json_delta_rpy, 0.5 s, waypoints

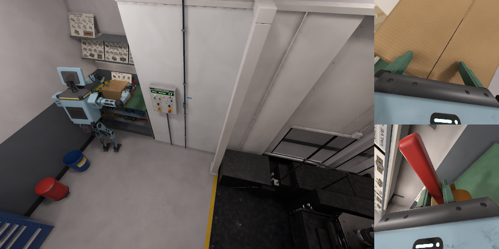R 489 -609 1222, 99 2 -14, -8 -70 -71, 24. L 534 -161 1164, 15 -55 -82, -97 -25 0, 109. Base. Camera -1506 -1633 2589, 66 5 -75, 8 -100 0

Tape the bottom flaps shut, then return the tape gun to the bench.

{"right": {"position": {"x": 2.1, "y": 7.6, "z": 1.1}, "rotation": {"roll": 1.7, "pitch": -0.4, "yaw": 0.4}, "grip": 0.00}, "left": {"position": {"x": 1.1, "y": 0.3, "z": -5.8}, "rotation": {"roll": 0.6, "pitch": -0.3, "yaw": 0.0}, "grip": 1.00}, "base": {"forward": 0.0, "left": -0.2, "turn_left": 0.0}}
